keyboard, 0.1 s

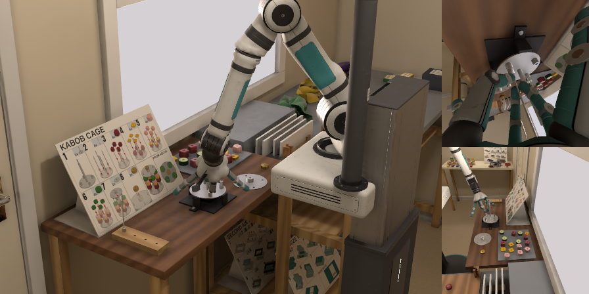R -32 967 1906, -6 81 58, -10 -59 81, 13, tips 0 -14 146, 113 -37 129, 9 12 147, -9 12 147, -109 -35 133. Base. Camera 1918, 0 41 91, 100 0 0

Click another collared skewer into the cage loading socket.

> f4 s1 x5 thumb 0 3 1 middle -3 -3 0 ring 2 -4 0
